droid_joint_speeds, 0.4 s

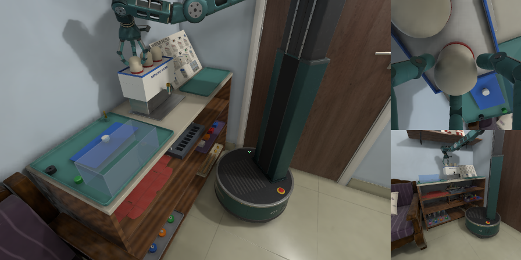R joints 13 64 39 -40 -97 -102, 642 -199 1054, 0 -1 -100, 13 99 0, 61, tips 0 -39 152, 33 19 152, -34 20 151. Torso joints 744. Base. Camera 677 782 1362, -25 -76 -61, -95 32 -2

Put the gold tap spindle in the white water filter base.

[0.00, 0.04, 0.11, -0.01, -0.12, -0.10, 0.57, 0.000, -0.003, 0.003, 0.004, 0.001, 0.001, -0.002, -0.001, 0.003, 0.000, 0.000, 0.000, 0.000]
